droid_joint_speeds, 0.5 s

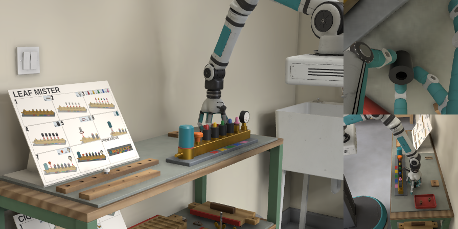R joints 27 60 91 0 29 -17, 554 -256 38, 0 0 -100, 98 -19 0, 30, tips 0 -22 145, 89 -29 145, 14 19 146, -14 19 146, -89 -29 146. Torso joints 859. Camera -163 1670 441, 42 -89 -16, -90 -43 1

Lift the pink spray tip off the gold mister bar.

[0.00, -0.13, 0.08, 0.00, 0.05, 0.00, 0.77, 0.000, -0.009, 0.001, 0.027, -0.008, -0.015, 0.002, 0.005, 0.001, -0.002, 0.004, 0.001, -0.028, -0.008, -0.015, 0.000]
